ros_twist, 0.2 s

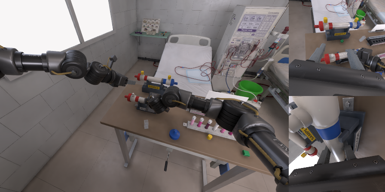R 662 54 62, 71 28 -65, -70 13 -70, 37. L 655 168 224, 69 -45 -57, -55 -83 0, 65. Base. Camera 132 10 579, 74 10 -66, 13 -99 0

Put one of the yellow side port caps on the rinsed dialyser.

right_twist: {linear: {x: 0.000, y: 0.000, z: 0.000}, angular: {x: 0.00, y: 0.00, z: 0.00}}
right_gripper: {position: 0.000}
left_twist: {linear: {x: 0.114, y: 0.055, z: -0.062}, angular: {x: 0.00, y: 0.00, z: -0.37}}
left_gripper: {position: 0.043}
cmd_vel: {linear: {x: 0.000, y: 0.000}, angular: {z: 0.00}}
